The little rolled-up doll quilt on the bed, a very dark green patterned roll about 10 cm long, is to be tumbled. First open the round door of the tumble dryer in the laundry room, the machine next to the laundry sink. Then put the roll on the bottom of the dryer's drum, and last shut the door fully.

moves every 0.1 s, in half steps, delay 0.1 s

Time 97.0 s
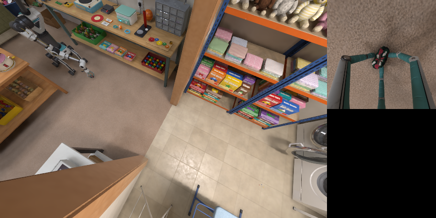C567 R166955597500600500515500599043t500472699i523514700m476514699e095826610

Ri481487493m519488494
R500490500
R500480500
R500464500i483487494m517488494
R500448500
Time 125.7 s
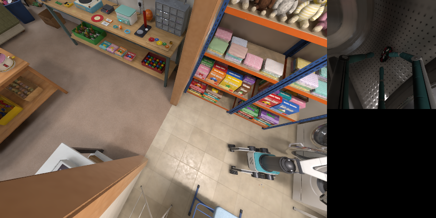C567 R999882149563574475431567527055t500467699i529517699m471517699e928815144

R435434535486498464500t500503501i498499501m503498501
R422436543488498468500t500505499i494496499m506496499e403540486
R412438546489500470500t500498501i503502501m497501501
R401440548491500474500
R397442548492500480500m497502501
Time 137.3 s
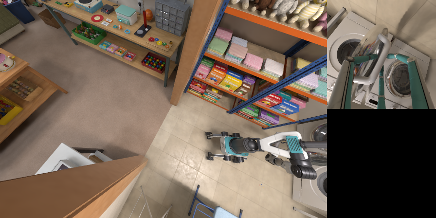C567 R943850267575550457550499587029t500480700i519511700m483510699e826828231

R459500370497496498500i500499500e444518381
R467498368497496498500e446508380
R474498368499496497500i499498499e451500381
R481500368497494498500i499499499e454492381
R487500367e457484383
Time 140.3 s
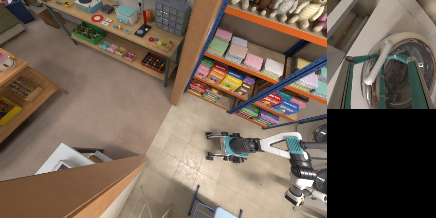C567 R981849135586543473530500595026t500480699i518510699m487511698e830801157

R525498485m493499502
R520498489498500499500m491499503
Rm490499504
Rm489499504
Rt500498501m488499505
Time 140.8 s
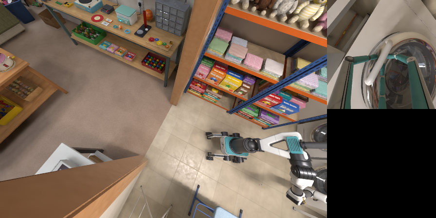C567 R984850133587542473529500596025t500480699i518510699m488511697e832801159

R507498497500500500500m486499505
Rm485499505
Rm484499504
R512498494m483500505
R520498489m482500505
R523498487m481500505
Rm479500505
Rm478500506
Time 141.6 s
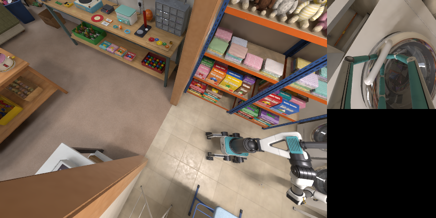C567 R985850133587543474529500596025t500480699i518510699m488510697e833801159

Rt500499501m477500507
Rm475499507
Rm474499507
R517498490t500495501i503502500m470501507
R500498500t500488501i508504500m463505506
R482498509t500493501i503501500m465503507
R478496511t500492500i505503500m459507506
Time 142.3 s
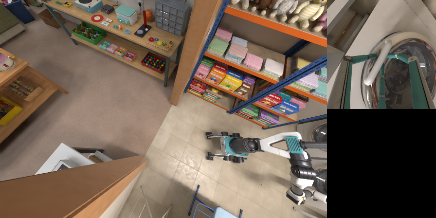C567 R983851133586543474529500596039t500471700i523513699m481510699e831801159

Ri504503500m460509503
Rt500498500m468509501
Rm475508500
Ri501500500m480506500
R500490500t500498500i503501500m482506500
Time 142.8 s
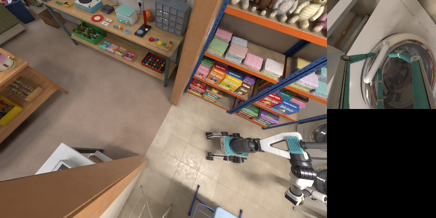C567 R981850134587542474529500596058t500469700i527516700m460516701e829801158

R485484504m485506500e493488485
R462474510i502501500m489505500
R430462520m496502500
R406454530m516498499
R393446536m521496499
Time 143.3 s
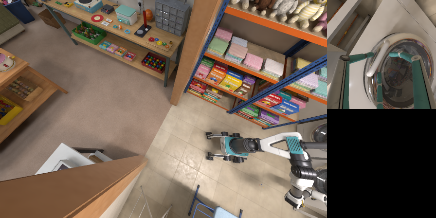C567 R972845137586542473529500596067t500466700i529517700m452521701e820798151

R391444534m518496499
R408454531m510497499
R430464524m504499499
R458478515
hold
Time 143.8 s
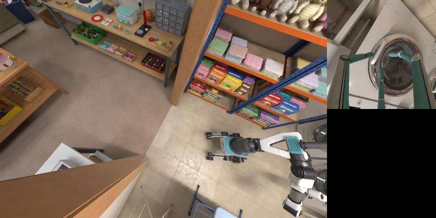C567 R954836143586543473529500596055t500466700i529517700m470517699e804790142

hold
hold
R499498502
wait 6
R499496502
hold
hold
hold
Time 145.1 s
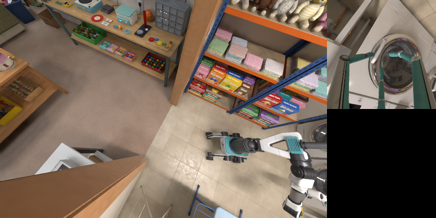C567 R954835143586543473529500596055t500466700i529517700m470517699e804790141

hold
hold
hold
hold
hold
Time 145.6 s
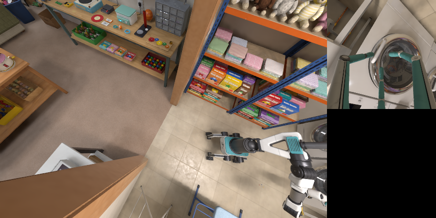C567 R954835143586543473529500596055t500466700i529517700m470517699e804790141

hold
hold
hold
hold
hold
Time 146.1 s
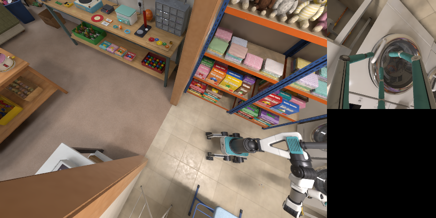C567 R954835143586543473529500596055t500466700i529517700m470517699e804790141

done
